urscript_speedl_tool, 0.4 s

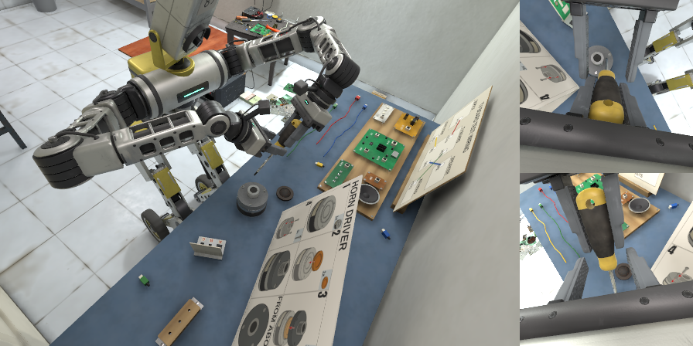R 96 531 544, 74 59 32, 41 -2 -91, 55. L 123 518 556, -49 84 -23, -29 10 95, 32. Base. Camera 1538, 8 77 64, 99 -10 0

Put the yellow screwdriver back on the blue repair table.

speedl(in_tool([0.000, 0.001, 0.021, 0.00, 0.00, 0.00]), a=5) # right
rq_move(128) # right
speedl(in_tool([0.000, 0.000, 0.000, 0.00, 0.00, 0.00]), a=5) # left
rq_move(214) # left
set_base([0.000, 0.000, 0.000])
